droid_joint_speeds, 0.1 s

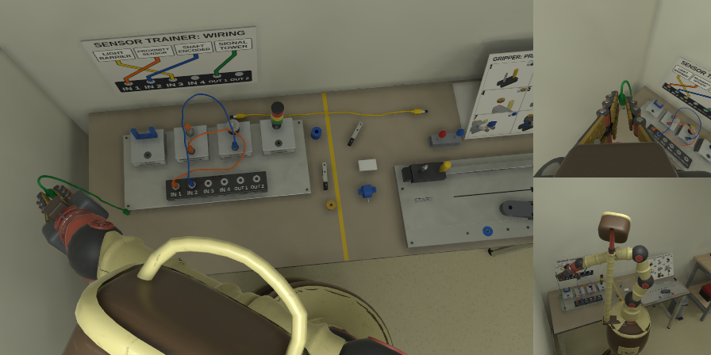R joints -82 -16 25 109 -28 20 35, 161 582 572, 26 66 -71, 93 -36 0, 14. Torso joints 386. Camera 77 146 1485, 25 8 -96, 30 -95 0

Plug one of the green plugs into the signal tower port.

[0.00, 0.00, 0.00, 0.00, 0.00, 0.00, 0.00, 1.00, 0.000]
